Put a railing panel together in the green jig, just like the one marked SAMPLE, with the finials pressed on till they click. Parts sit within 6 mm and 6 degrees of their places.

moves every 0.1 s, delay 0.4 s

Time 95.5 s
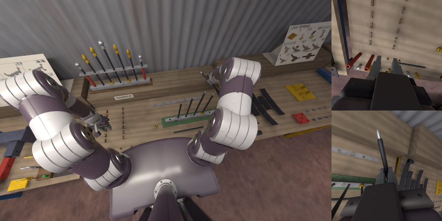C560 R588647394520580557574450544011e559556312 L407675313500600499598500520033e421552294

R520523470516510506500
R507518481517502512500
R501514487521495517500
R499512489525490520500
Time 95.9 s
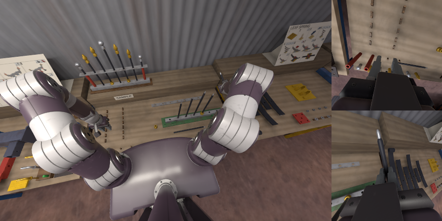C560 R611648386538564567583445506011e568559308 L407675313500600499598500520033e421552294

R498511489527487521500
R498512489529486519500
R498513489528486516500
R498514488526487512500
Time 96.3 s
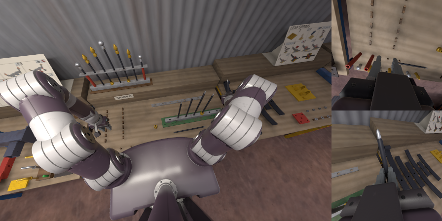C560 R618658375535549580591461484011e577569306 L407675313500600499598500520033e422552294

R498516490518490508500
R498516493510494504500
R498510497505498501500
hold
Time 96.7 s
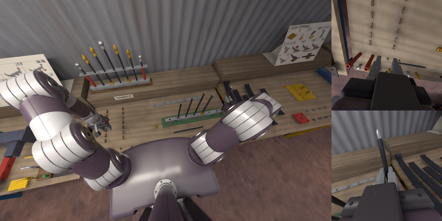C560 R617663372510523597599489492011e594588302 L407675313500600499598500520033e421552294

R499499499500500500500
hold
hold
hold
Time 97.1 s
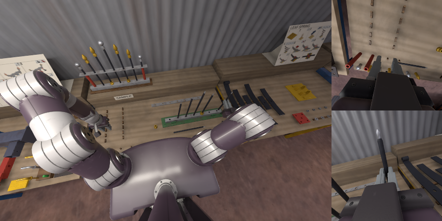C560 R617670369496501600600500504011e600605300 L407675313500600499598500520033e421552294

R499500498
R498502498501500500500
R497503498
R497503498501500499500
R497503498
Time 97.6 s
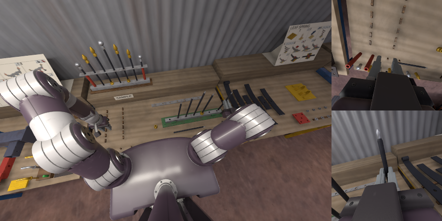C560 R617670369496501600600500504011e600605300 L407675313500600499598500520033e421552294

R498503498
R498503498501500500500
R498503498
R499503499
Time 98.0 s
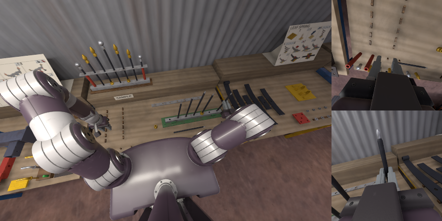C560 R616672368496500600600500504011e600607300 L407675313500600499598500520033e421552294

R500502500
R501502501
R501502501
R501502501
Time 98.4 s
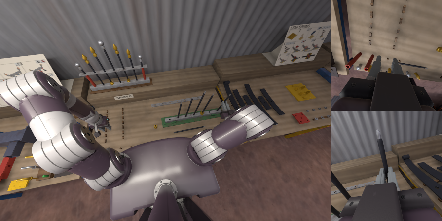C560 R616674368496499600600500504011e600609300 L407675313500600499598500520033e421552294

R502502501
R502502501
R501502500
R501502500
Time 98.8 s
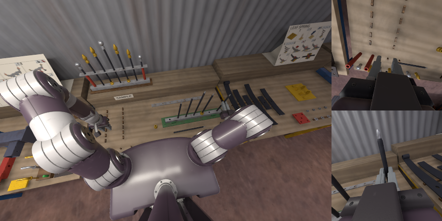C560 R616676368496499600600500504011e600611300 L407675313500600499598500520033e421552294

R500503500
R500504499
R499504498
R498503497
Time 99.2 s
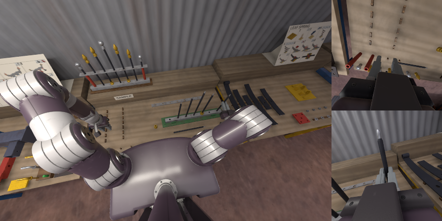C560 R617677369496500600600500504011e600613300 L407675313500600499598500520033e421552294

R498503497
R498504497500500499500
R499504498
R499505498
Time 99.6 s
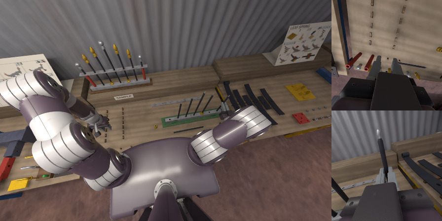C560 R617679369496499600600500504011e600615300 L407675313500600499598500520033e421552294

R499505498
R499504498
R499504498
R500504498
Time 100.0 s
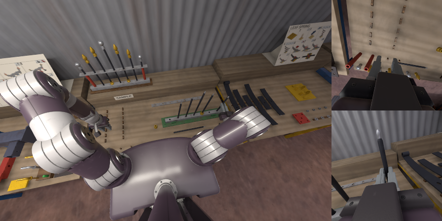C560 R616681369496499600600499504011e600617300 L407675313500600499598500520033e421552294

R500504498
R499505498
R499505498
R499508499
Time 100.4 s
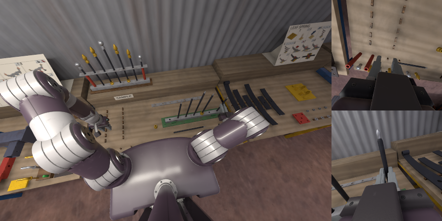C560 R616684368496499600600499504011e600620300 L407675313500600499598500520033e421552294

R500500500500500500500
R500500500499500500500
hold
hold
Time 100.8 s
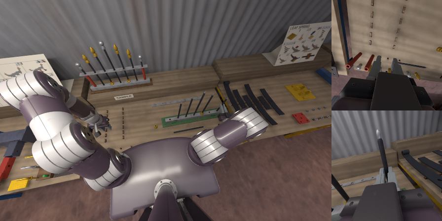C560 R617685369496498600600499504011e601622301 L407675313500600499598500520033e422552295

hold
hold
R499500499498500500521
hold
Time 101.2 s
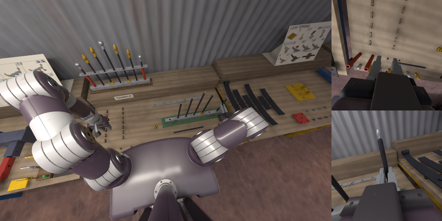C560 R616685369496498600600499504011e600621300 L407675313500600499598500520033e421552294

hold
hold
hold
hold
